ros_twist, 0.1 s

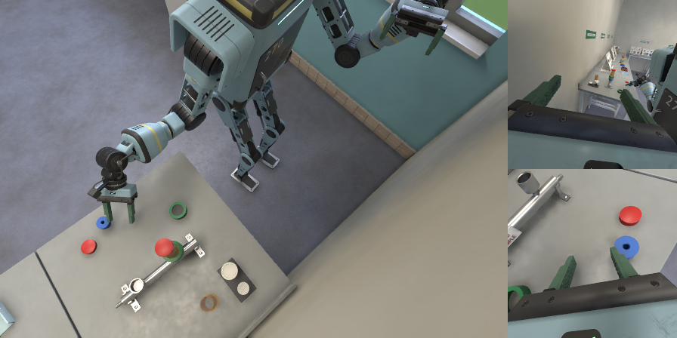R -28 -724 40, 40 -59 -70, -83 -55 0, 64. L 413 81 432, 7 -100 -7, -99 -6 -9, 110. Base. Camera 443 -631 941, -23 33 -92, 80 60 1

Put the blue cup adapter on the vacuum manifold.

right_twist: {linear: {x: -0.102, y: 0.006, z: 0.123}, angular: {x: 0.00, y: 0.00, z: -0.40}}
right_gripper: {position: 0.064}
left_twist: {linear: {x: 0.000, y: 0.000, z: 0.000}, angular: {x: 0.00, y: 0.00, z: 0.00}}
left_gripper: {position: 0.110}
cmd_vel: {linear: {x: 0.000, y: 0.000}, angular: {z: 0.00}}
